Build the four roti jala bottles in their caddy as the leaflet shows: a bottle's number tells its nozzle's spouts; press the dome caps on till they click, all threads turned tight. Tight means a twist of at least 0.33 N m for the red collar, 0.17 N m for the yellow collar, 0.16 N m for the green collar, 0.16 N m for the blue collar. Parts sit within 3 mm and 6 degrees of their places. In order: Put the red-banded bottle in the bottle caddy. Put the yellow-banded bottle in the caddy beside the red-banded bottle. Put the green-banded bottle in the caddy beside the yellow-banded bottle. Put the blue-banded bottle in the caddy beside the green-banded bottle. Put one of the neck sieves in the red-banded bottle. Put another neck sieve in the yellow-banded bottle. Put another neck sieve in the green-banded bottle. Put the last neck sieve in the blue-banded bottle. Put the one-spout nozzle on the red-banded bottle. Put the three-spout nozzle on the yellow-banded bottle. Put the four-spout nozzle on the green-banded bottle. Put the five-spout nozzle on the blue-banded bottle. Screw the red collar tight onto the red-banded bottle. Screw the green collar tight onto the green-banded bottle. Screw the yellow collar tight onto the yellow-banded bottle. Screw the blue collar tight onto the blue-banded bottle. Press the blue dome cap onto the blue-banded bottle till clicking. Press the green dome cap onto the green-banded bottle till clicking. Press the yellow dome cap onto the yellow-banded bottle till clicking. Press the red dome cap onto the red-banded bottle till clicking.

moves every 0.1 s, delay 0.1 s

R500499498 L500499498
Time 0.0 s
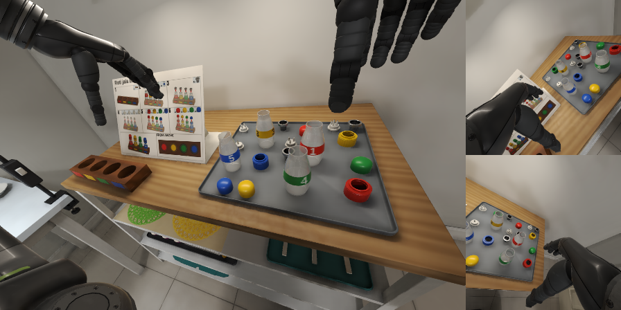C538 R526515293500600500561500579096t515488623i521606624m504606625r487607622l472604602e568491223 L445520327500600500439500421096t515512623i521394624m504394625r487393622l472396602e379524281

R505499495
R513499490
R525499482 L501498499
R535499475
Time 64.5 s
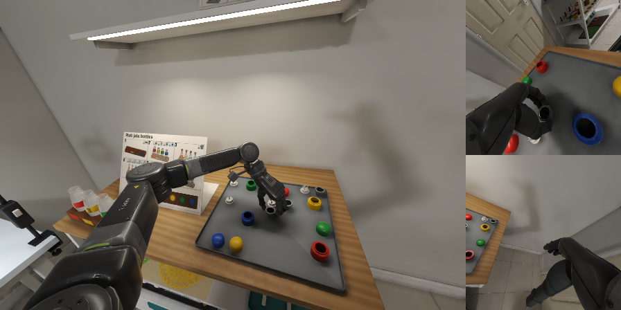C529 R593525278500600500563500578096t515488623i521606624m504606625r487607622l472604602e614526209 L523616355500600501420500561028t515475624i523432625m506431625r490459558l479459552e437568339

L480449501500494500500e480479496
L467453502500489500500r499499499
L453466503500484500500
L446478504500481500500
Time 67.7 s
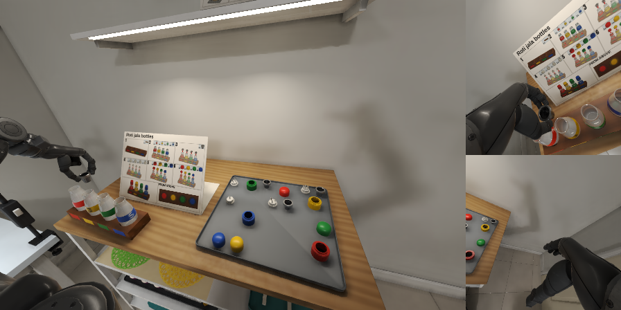C529 R593525278500600500563500578096t515488623i521606624m504606625r487607622l472604602e615526210 L357578370500600499479499402028t515475624i524432625m506431625r490458555l478458551e377553280

L459509505500485501500
L477517504
L493517502
L501509501
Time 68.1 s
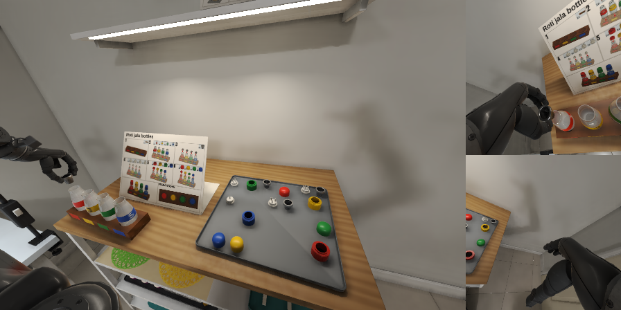C529 R593525278500600500563500578096t515488623i521606624m504606625r487607622l472604602e615526209 L340581372501600499499499400028t515475624i524432625m506431625r490458555l478458551e379552286

hold
hold
hold
hold
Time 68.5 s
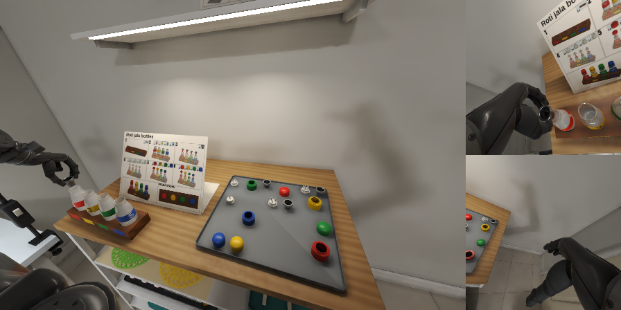C529 R593525278500600500563500578096t515488623i521606624m504606625r487607622l472604602e615526209 L340583372500600500499500400028t515475624i524432625m506431625r490458555l478458551e379553286

hold
L502499500
L503498501
hold
L502498500
L501499499500499500500
hold
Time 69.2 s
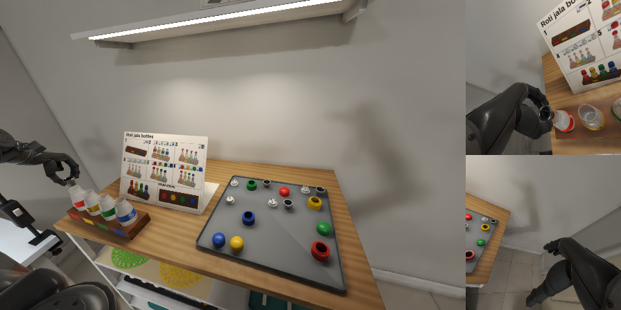C529 R593525278500600500563500578096t515488623i521606624m504606625r487607622l472604602e615526210 L340583372500600500499500400028t515475624i524432625m506431625r490458555l478458551e379553286

L501500500
L501508500
L501517500
L501523499
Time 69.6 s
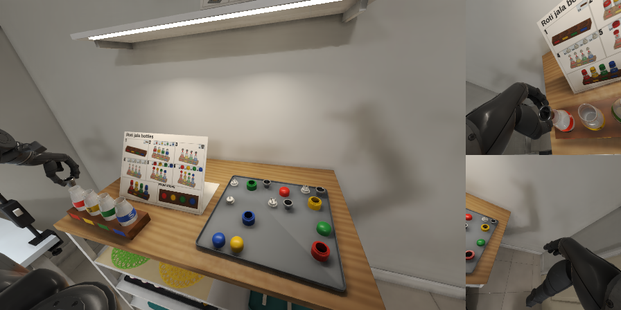C529 R593525278500600500563500578096t515488623i521606624m504606625r487607622l472604602e615526210 L340584373500600500500500400028t515475624i524432625m506431625r490458555l478458551e378553286

L501522499
L501514499
hold
hold
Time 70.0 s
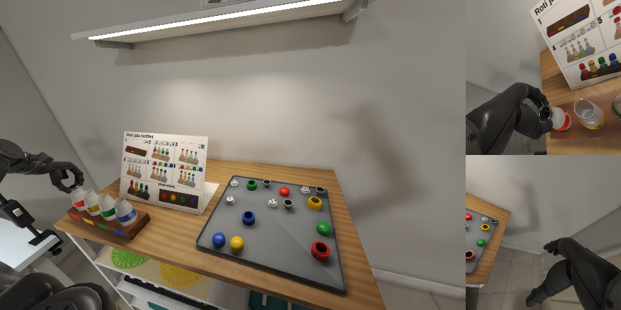C529 R593525278500600500563500578096t515488623i521606624m504606625r487607622l472604602e615526210 L340592372500600500500500400028t515475624i524432625m506432625r490458555l478458551e378557284

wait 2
L501500500t501493499i499503499m500503499
L501499500t500499500i500500501m500500501
Lt500501500i500499500m500499500
L502497500t500502500i500499500m500499500
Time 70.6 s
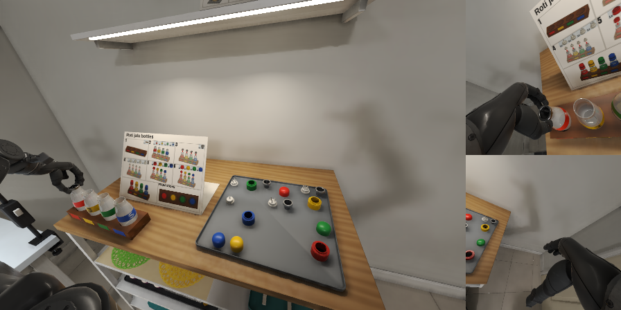C529 R593525278500600500563500578096t515488623i521606624m504606625r487607622l472604602e615526210 L340592372500600500500500400030t515476624i524431625m506431625r490458555l478458551e378557284

L502487500t500502500i500498500m500498500
L502474500t500502500i500497500m500497500
L505459499500501500500t500507500i500492500m500492500r500501502l500501503
L510448499500502500500t500502500i500498500m500498500r500502506
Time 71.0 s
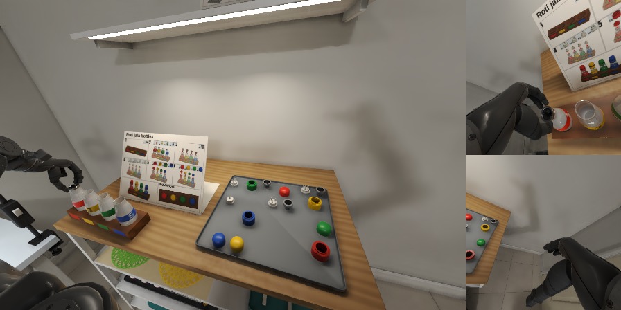C529 R593525278500600500563500578096t515488623i521606624m504606625r487607622l472604602e615526209 L340588372500600500500500400034t515478624i524429626m506429626r490458555l478458551e378555285

L521445499500504500500t500506500i500494500m500495500r500501504l501502506
L533449499500506500500r500501507l500501503
L545461498500509500500m500496500l500500503
L554473497500510500500r500500504l500500502
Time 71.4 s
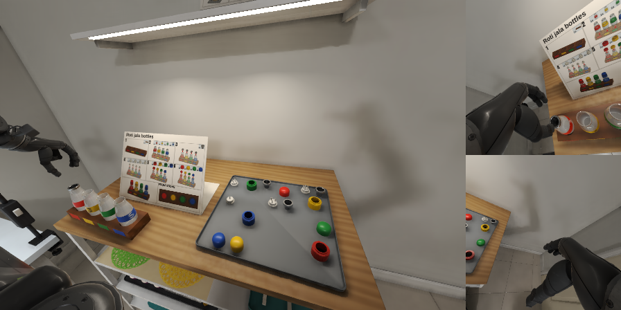C529 R593525278500600500563500578096t515488623i521606624m504606625r487607622l472604602e615526209 L347569372500600500495500400047t515484624i524422626m506422626r490460562l478460556e379548286

L559487496500511499500
L563496496500512499500r500500501l501500501
L562502496500512499500l501500501
L564503497500512500500
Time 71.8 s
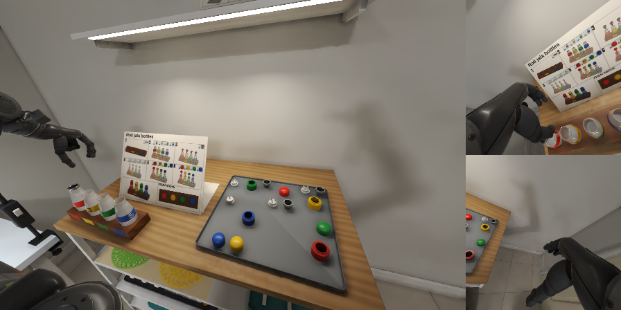C529 R593525278500600500563500578096t515488623i521606624m504606625r487607622l472604602e615526210 L368562371500600500482500402050t515486624i524421626m506420626r490460566l478460558e378548281

L563503497500512500500l500501501
L564504497500512499500
L563504497500512499500
L562504497500512499500
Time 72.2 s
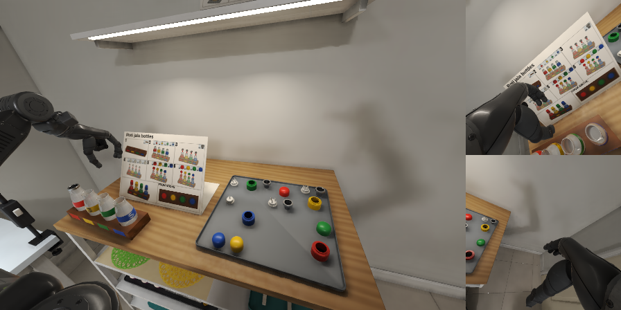C529 R593525278500600500563500578096t515488623i521606624m504606625r487607622l472604602e615526210 L392564370499600500466500406050t515486624i524421626m506420626r490460566l478461559e377550280

L562504496500512500500
L563504496499512499500
L563503497500512499500
L563503498500512499500
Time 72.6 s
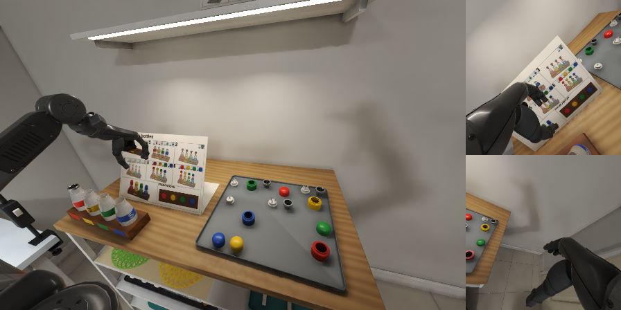C529 R593525278500600500563500578096t515488623i521606624m504606625r487607622l472604602e615526210 L415566369500600500452500412050t515486624i524421626m506420626r490460566l478461559e378550284

L563504499500512500500
L563505500500512500500
L563505502500512500500
L563504504500512500500
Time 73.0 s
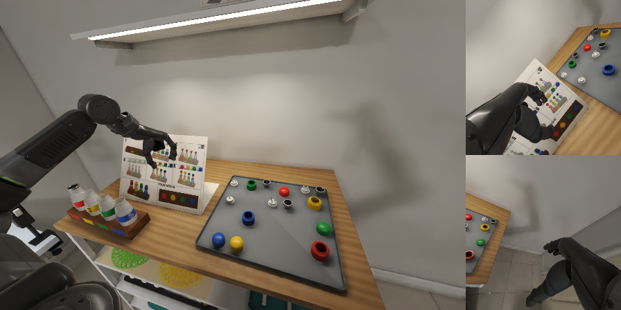C529 R593525278500600500563500578096t515488623i521606624m504606625r487607622l472604602e615526210 L438568369500600500439500421050t515486624i524421626m506420626r490460566l478461559e382551294

L562505506500512500500
L561506507500512499500
L562506508500512499500
L561506510500512500500
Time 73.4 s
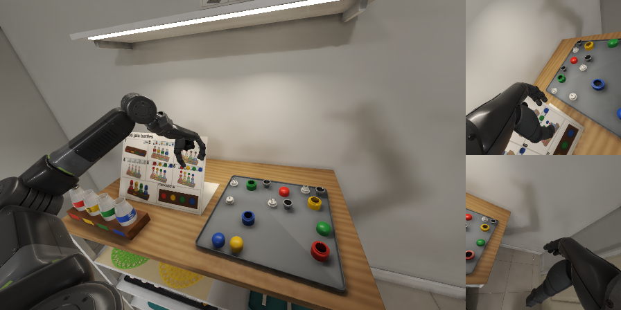C529 R593525278500600500563500578096t515488623i521606624m504606625r487607622l472604602e615526210 L462570371500600500427499432050t515486624i524421626m506420626r490460566l478461559e391555310

L560506512501512500500
L559506515501512500500e546511536
L559507517501511500500
L558507519501511500500
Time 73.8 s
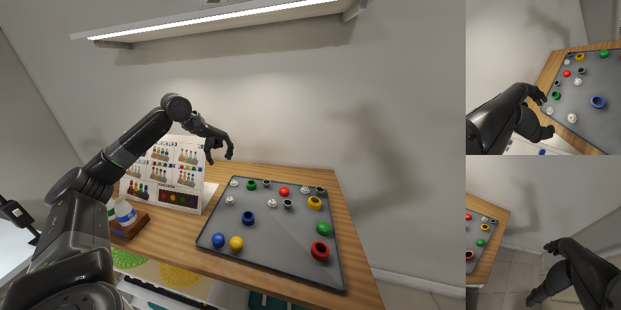C529 R593525278500600500563500578096t515488623i521606624m504606625r487607622l472604602e614526209 L485573376500600499417499444050t515486624i524421626m506420626r490460566l478461559e408561326

L557508521500511499500
L555509523500511499500
L554513525501511500500
L550519525501511500500
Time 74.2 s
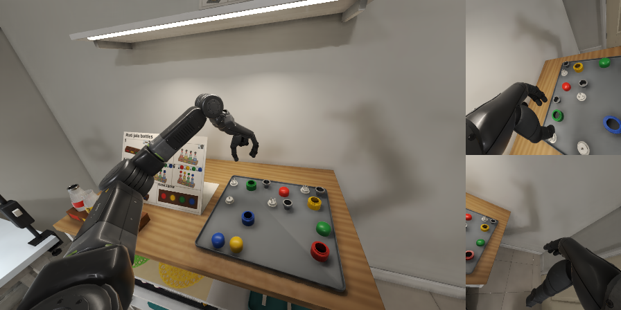C529 R593525278500600500563500578096t515488623i521606624m504606625r487607622l472604602e614526209 L506577385500600499410499457050t515486624i524421626m506420626r490460566l478461559e428564337

L543531522501509500500
L533542518501507499500
L522551512
L512552507501502499500e507520498
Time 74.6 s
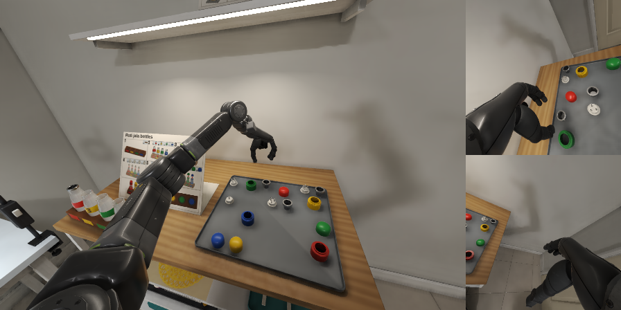C529 R593525278500600500563500578096t515488623i521606624m504606625r487607622l472604602e614526209 L523588394499600499405499469050t515486624i524421626m506420626r490460566l478461559e447567340

L505544502501501500500
L501531500
L500516499
L500506499
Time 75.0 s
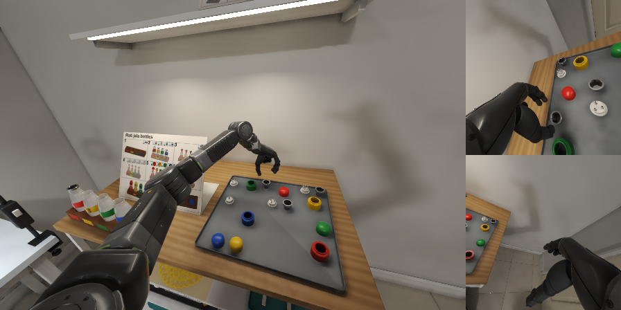C529 R593525278500600500563500578096t515488623i521606624m504606625r487607622l472604602e614526209 L527605396500600499404499471050t515486624i524421626m506420626r490460566l478461559e449573340

hold
hold
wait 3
L499498498
hold
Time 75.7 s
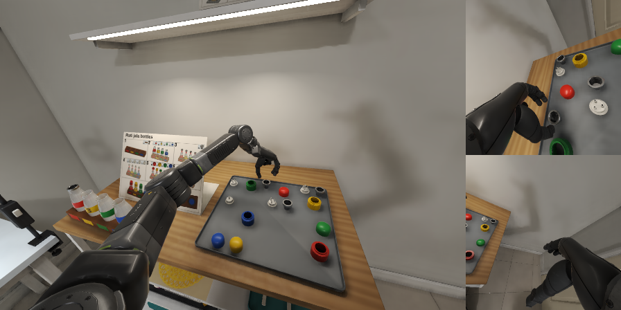C529 R593525278500600500563500578096t515488623i521606624m504606625r487607622l472604602e614526209 L527607396500600500404500471050t515486624i524421626m506420626r490460566l478461559e449574340

L499498498
hold
hold
L499509499
L499520499
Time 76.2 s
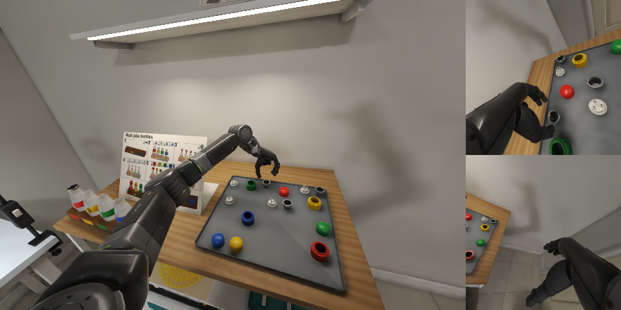C529 R593525278500600500563500578096t515488623i521606624m504606625r487607622l472604602e614526209 L527607396500600500404500471050t515486624i524421626m506420626r490460566l478461559e448574339

L499529499
L499527499
L500517499
hold
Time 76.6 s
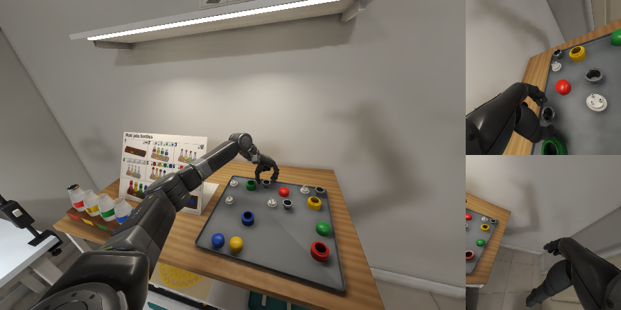C529 R593525278500600500563500578096t515488623i521606624m504606625r487607622l472604602e614526209 L526616396500600500404500471050t515486624i524421626m506420626r490460566l478461559e448578339

hold
Lt500497500i500503500m500503500
Lt500492500i500509500m500509500
Lt500488500i500512500m500512500
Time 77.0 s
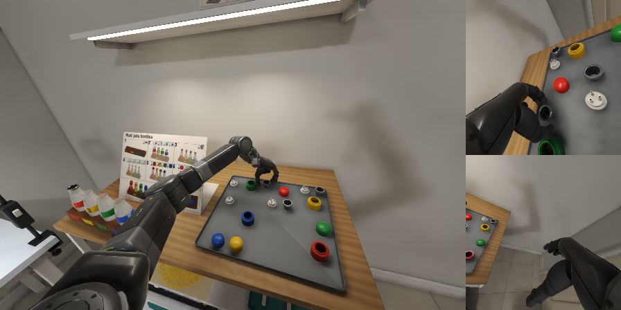C529 R593525278500600500563500578096t515488623i521606624m504606625r487607622l472604602e614526209 L526618396500600500404500471047t515484624i524422626m506422626r490460566l478461559e448579338

Lt500489500i500508500m500507500
Lt500497500i499506500m500506500
Li499502499m500502499
Lt501494498i499504499m500505498r500500498l501500498
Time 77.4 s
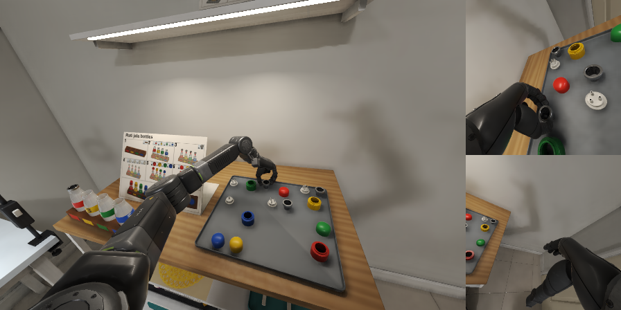C529 R593525278500600500563500578096t515488623i521606624m504606625r487607622l472604602e614526209 L526618396500600500404500471031t514477625i524432626m506431626r490460566l478461559e448579338

Lt502486496i499505498m500506497r500500497
Lt502486497i499506499r500500497l501499497
Lt501486497i499507498m500507498r500500497
Lr500500497l501499498
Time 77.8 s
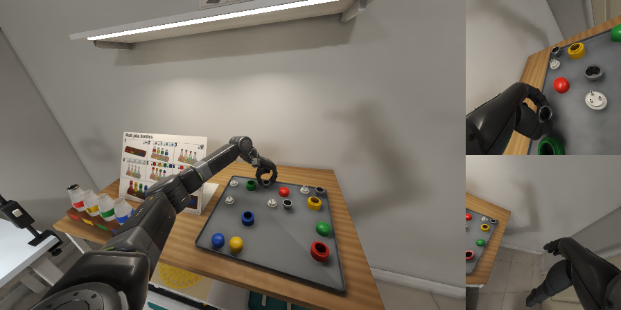C529 R593525278500600500563500578096t515488623i521606624m504606625r487607622l472604602e614526209 L526618396500600500404500471029t515476624i524432625m506432625r490460563l479460557e448579338

Lr500500497l500500498
Lr500500497l500500498
hold
L500493499r500499497l500499498
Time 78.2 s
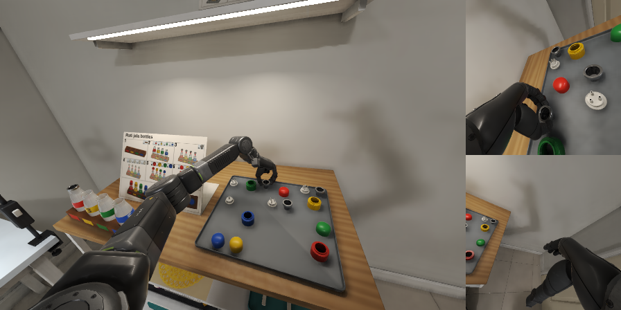C529 R593525278500600500563500578096t515488623i521606624m504606625r487607622l472604602e614526209 L526618396500600500404500471029t515476624i524433625m506432625r490460560l479460554e448579338

L500482499
L499466498
L497452497r500499499l500499499
L493444495e496476504
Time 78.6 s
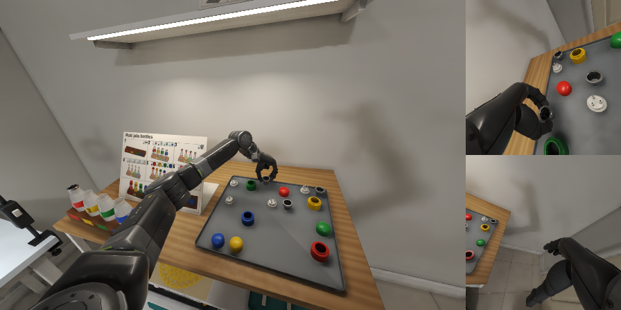C529 R593525278500600500563500578096t515488623i521606624m504606625r487607622l472604602e614526209 L526610396500600500404500471029t515476624i524433625m506432625r490459557l478459552e448577339

L489440493500499500500e491474502
L482443488500498500500r500499499l500500499
L474447483500497500500
L465456478500496500500
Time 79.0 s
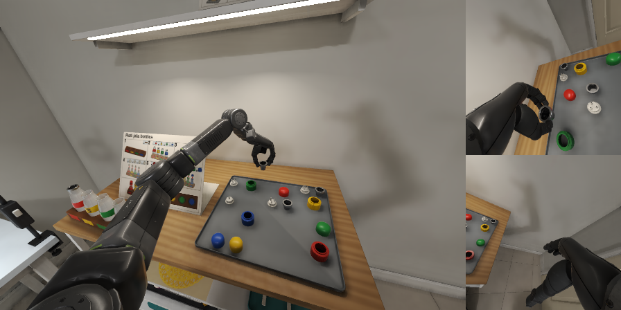C529 R593525278500600500563500578096t515488623i521606624m504606625r487607622l472604602e614526209 L521589393500600500405500469028t515476624i524433625m506432625r490458556l478458551e444568340

L458465474500495500500
L452475472500494500500
L449483470499494500500
L447489471499494500500
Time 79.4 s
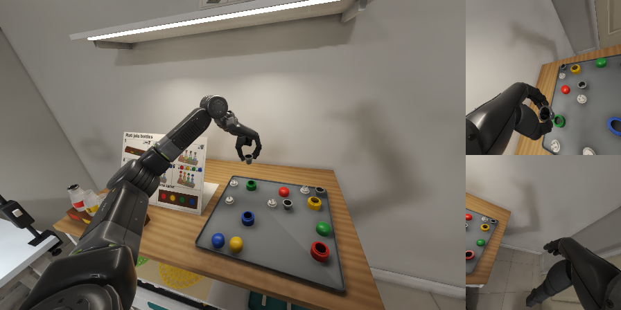C529 R593525278500600500563500578096t515488623i521606624m504606625r487607622l472604602e614526209 L505577384500600501407501463028t515476624i524433625m506432625r490458556l478458551e429565337

L446491472499494500500
L444490475499494500500
L443490477499494500500
L442491480499494500500
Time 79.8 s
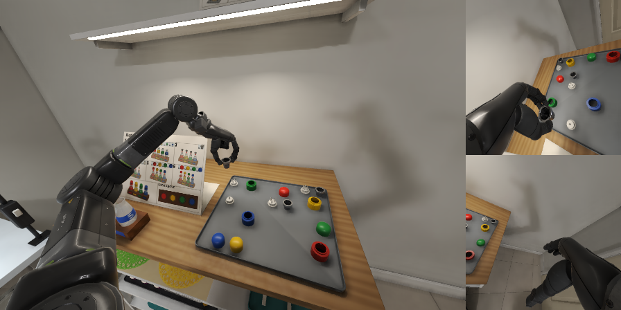C529 R593525278500600500563500578096t515488623i521606624m504606625r487607622l472604602e614526209 L485573374501600500410501455028t515476624i524433625m506432625r490458556l478458551e409562327

L441492483500494500500
L441492485500494500500
L440491487500494501500e466485456
L440492489499494501500e472487457
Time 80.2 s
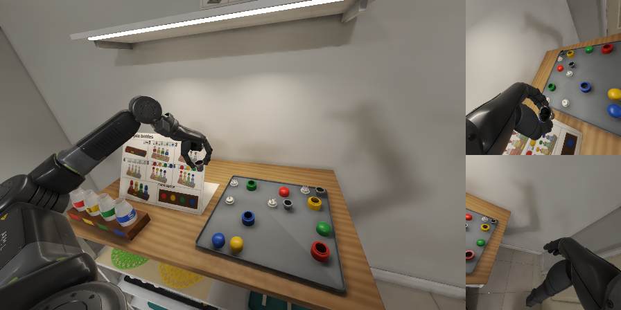C529 R593525278500600500563500578096t515488623i521606624m504606625r487607622l472604602e615526210 L462571367501600501414501448028t515476624i524433625m506432625r490458556l478458551e391555310

L441492492499494500500e477491460
L441493494499494500500
L440492495500494500500
L440493497500494501500
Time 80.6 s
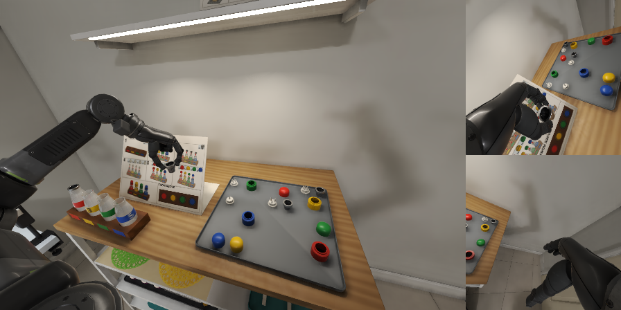C529 R593525278500600500563500578096t515488623i521606624m504606625r487607622l472604602e615526210 L440568365501600500419501442028t515476624i524433625m506432625r490458556l478458551e382551294

L440493499500493501500
L440493500500493500500
L440494501500494500500
L440493501500494501500
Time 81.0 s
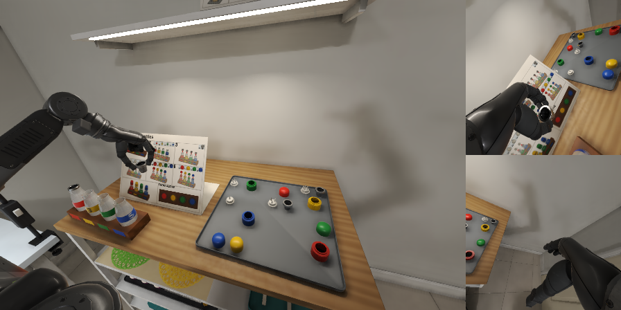C529 R593525278500600500563500578096t515488623i521606624m504606625r487607622l472604602e615526210 L416566364501600500424501435028t515476624i524433625m506432625r490458556l478458551e378549284

L440494501500494501500
L440493501500494501500
L441494501500494500500t500486497i500506499r499499500
L441494501500494501500
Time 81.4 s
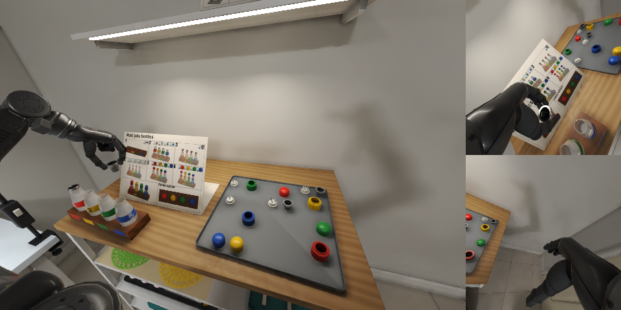C529 R593525278500600500563500578096t515488623i521606624m504606625r487607622l472604602e615526210 L393564364501600500429501429028t515476624i524433625m506432625r490458556l478458551e377549280

L441496501500493501500
L442503501500494501500
L446515501500494501500
L456529501500495501500
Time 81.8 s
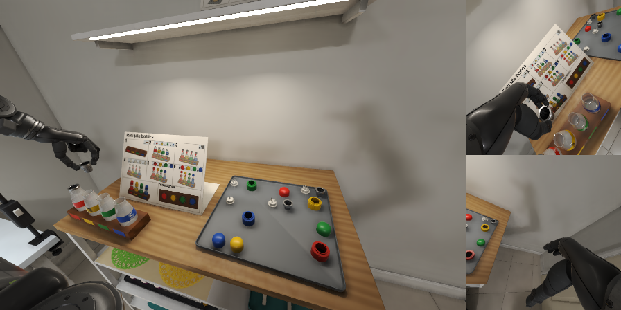C529 R593525278500600500563500578096t515488623i521606624m504606625r487607622l472604602e615526210 L370564365501600501435501424028t514476624i524433625m506432625r489457556l478458551e378547283

L470541501
L484543501500498501500
L493536500
L499522499
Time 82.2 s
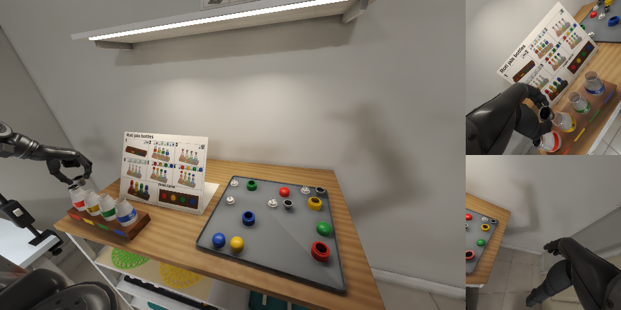C529 R593525278500600500563500578096t515488623i521606624m504606625r487607622l472604602e615526209 L359579365501600500439501421028t513476624i524433625m506432625r489457556l478458551e378552285

L501509499
L502501500t503487497m499508497
hold
hold
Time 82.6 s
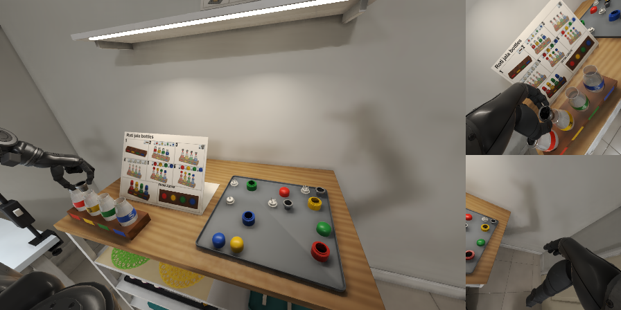C529 R593525278500600500563500578096t515488623i521606624m504606625r487607622l472604602e615526210 L359583365500600500439500421028t514476624i524433625m506432625r489457556l478458551e378554283

hold
hold
L502499500
hold
L502499500
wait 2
L502508501
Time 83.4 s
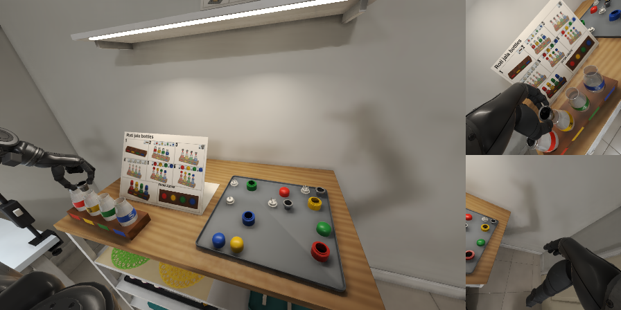C529 R593525278500600500563500578096t515488623i521606624m504606625r487607622l472604602e615526210 L359584365500600500439500421028t515476624i524433625m506433625r489457556l478458551e378554283

L503517502
L503524501499500500500t500486497m500506498
L501522500
L501514499
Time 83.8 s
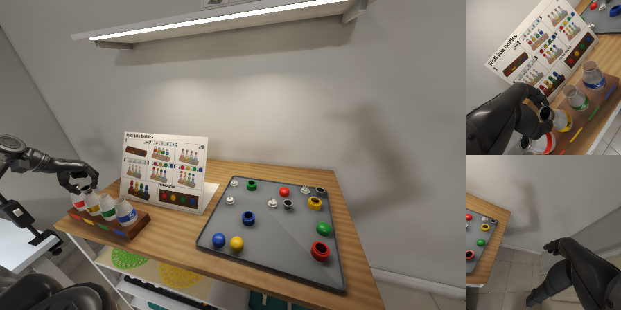C529 R593525278500600500563500578096t515488623i521606624m504606625r487607622l472604602e615526210 L359591365500600499439500421028t515476624i524433625m506432625r489457556l478458551e377556283

hold
hold
hold
hold
L501500500t501493499i499503499m500503499
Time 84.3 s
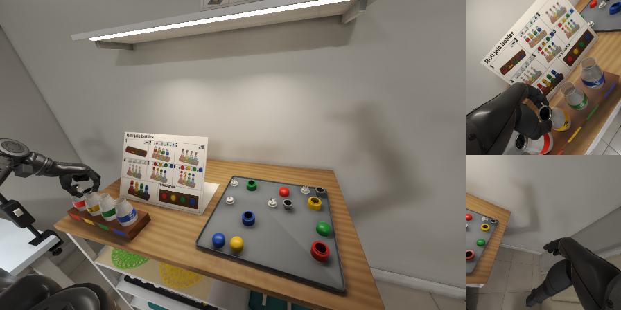C529 R593525278500600500563500578096t515488623i521606624m504606625r487607622l472604602e615526210 L359593366500600500439500421028t514476624i524433625m506432625r489457556l478458551e377558282

L501498500t500499500i500500501m500501500
Lt500501500i500499500m500499500
L501497500t500501500i500498500m500498500
L501487500t500502500m500498500
L503475500t500499500i500501500m500501500
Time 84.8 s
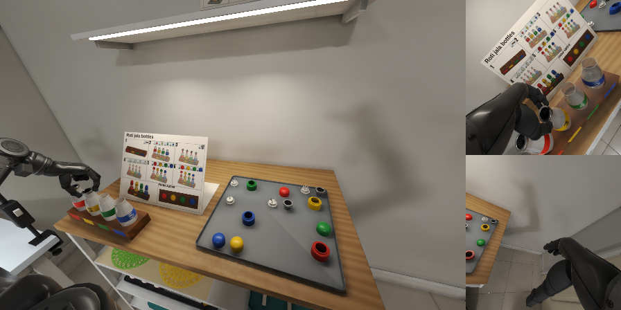C529 R593525278500600500563500578096t515488623i521606624m504606625r487607622l472604602e615526210 L359592366500600499439500421032t513478624i524431626m506431625r489457556l478458551e377557282

L512461499t500505500i500494500m500495500r500500501l500500501
L524457499t501508500i500490500m500491500r500502503l501501504
L541466499t501507500r501503504l501501503
L554481499r500502507l501502505
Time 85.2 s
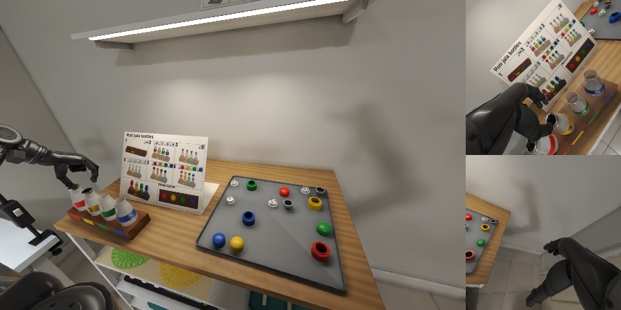C529 R593525278500600500563500578096t515488623i521606624m504606625r487607622l472604602e615526209 L363580365500600500439500421042t514482624i524425626m506425625r490458557l478459552e378554283

L562494499500501500500t501501500m501498500l500500503
L563499499r500500504l500500503
L564501499i499500500r500500502l500500502
L564501499r500500502
